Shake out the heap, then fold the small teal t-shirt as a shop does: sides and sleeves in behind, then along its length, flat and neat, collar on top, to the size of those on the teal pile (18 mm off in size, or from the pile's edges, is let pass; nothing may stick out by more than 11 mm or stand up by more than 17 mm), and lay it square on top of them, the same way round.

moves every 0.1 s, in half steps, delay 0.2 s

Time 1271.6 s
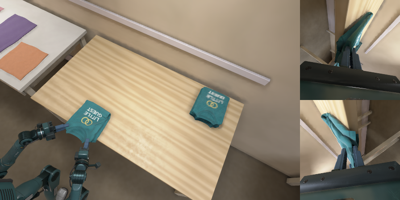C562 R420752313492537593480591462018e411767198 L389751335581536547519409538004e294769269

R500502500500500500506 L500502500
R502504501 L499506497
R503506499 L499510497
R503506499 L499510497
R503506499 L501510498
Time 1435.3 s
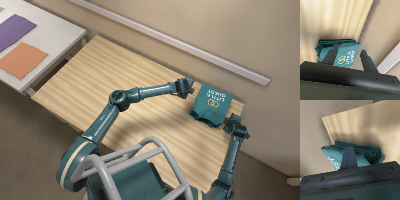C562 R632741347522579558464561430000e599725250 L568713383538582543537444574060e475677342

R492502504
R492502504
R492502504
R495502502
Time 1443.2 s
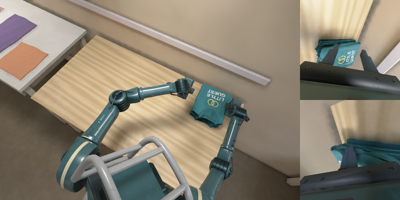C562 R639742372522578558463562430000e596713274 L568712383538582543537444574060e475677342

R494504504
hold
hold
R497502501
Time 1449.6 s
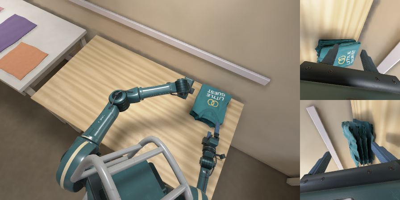C562 R606736332537517591492598484110e565743211 L568713383538582543537444574060e475677342

R505480510
R509460516497502501500
R512448521495504502500
R512448521495504502500e515504548
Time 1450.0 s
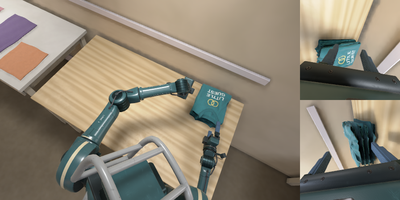C562 R607732333537518591492598484110e567743214 L568713383537582543537444574060e475677342

R511448523495504502500e516502550
R513452524496504501500e521500550
R518464534
R521480543
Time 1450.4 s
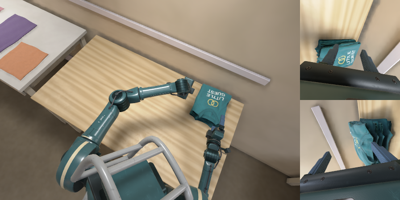C562 R610722338540522589490598480110e572743225 L568713383538582543537444574060e475677342

R522486550
R522486550
R523486548
R523486548
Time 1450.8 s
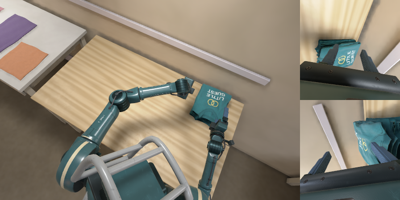C562 R615718348540522589490597480110e577742236 L568713383537582543537444574060e475677342

R523486548
R523488548e512484549
R521494548e509484546
R522500546e509484541
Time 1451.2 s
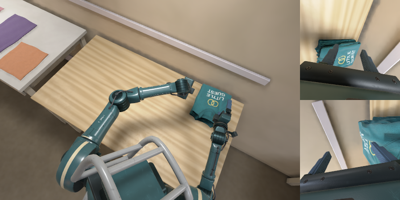C562 R620715359540522589490597480110e581738246 L568712383537582543537444574060e475677342

R523502542e510484538
R523502544e510482538
R523502544e510480538
R521502543e508478537
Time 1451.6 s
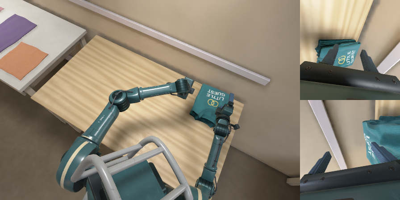C562 R625715369540522589490597480110e583734255 L568713383537582543537444574060e475677342

R521502543e508478537
R521502543e508476539
R521502543e508474539
R520502541e507474534
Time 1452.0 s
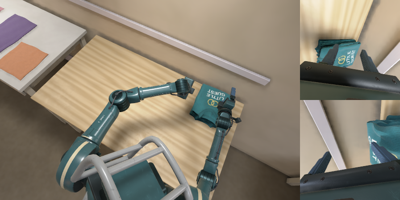C562 R630716378540522589490597480110e585730263 L568713383537582543537444574060e475677342

R513506524e503484520
R506510508
R502512501
R500512500
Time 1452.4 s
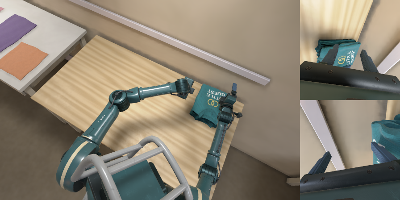C562 R633717384540522589490597480110e585726268 L568712383538582543537444574060e475677342

R500512500
R501512498
R501512498
R500510500
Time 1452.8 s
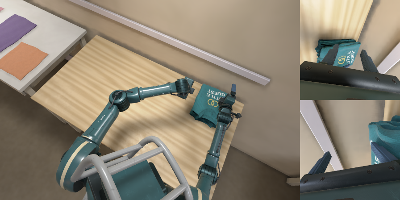C562 R633719384540522589490597480110e585726268 L568713383538582543537444574060e475677342

R500510500
R498508499
R498508499
R500508500
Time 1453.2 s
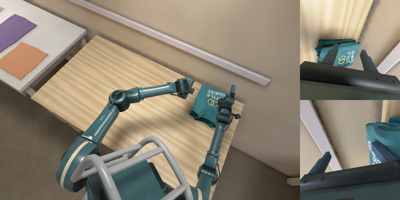C562 R633721384540522589490597480110e585727267 L568713383538582543537444574060e475677342

R500510500
R500510500
R500508500
R500508500
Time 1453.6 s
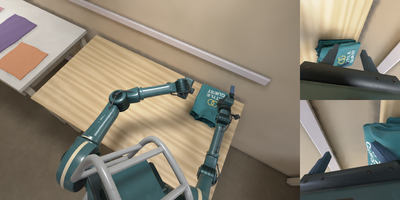C562 R633723384540522589490597480110e585727267 L568713383538582543537444574060e475677342

R500510500
R500510500
hold
hold
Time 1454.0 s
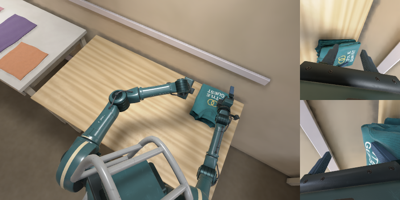C562 R633725384540522589490598480109e584728267 L568712383538582543537444574060e475677342

R500502500
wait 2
R500498500
R500494500
R502492501
R502490501
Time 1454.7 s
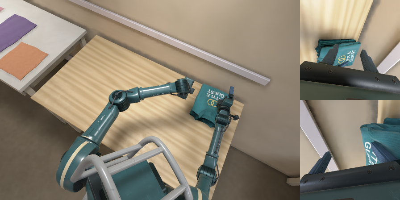C562 R632725384540522589490597480110e584728267 L568713383538582543537444574060e475677342

R500488500
R500488500
R500488500
R499488502
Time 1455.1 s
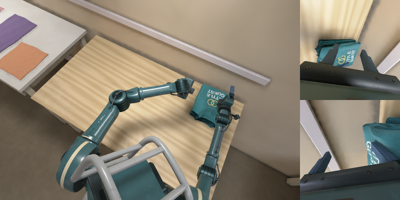C562 R633723384540522589490597480110e585727267 L568713383538582543537444574060e475677342

R502488501
R507490498
R510490497
R510490497
